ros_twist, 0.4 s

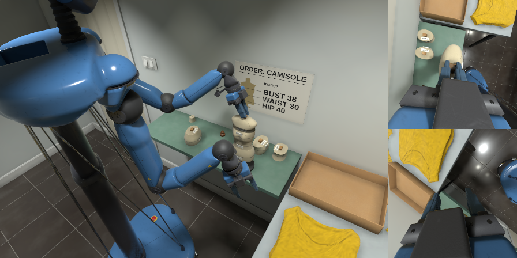R 376 -464 1023, 29 -24 -93, -84 40 -36, 62. L 592 -204 1146, 15 -41 -90, -94 -34 0, 15. Base. Camera -30 -875 1778, 36 70 -61, 84 -53 -10

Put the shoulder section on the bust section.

right_twist: {linear: {x: 0.000, y: 0.000, z: 0.000}, angular: {x: 0.00, y: 0.00, z: 0.00}}
right_gripper: {position: 0.062}
left_twist: {linear: {x: 0.005, y: 0.003, z: -0.047}, angular: {x: 0.00, y: 0.00, z: 0.00}}
left_gripper: {position: 0.006}
cmd_vel: {linear: {x: 0.000, y: 0.000}, angular: {z: 0.000}}
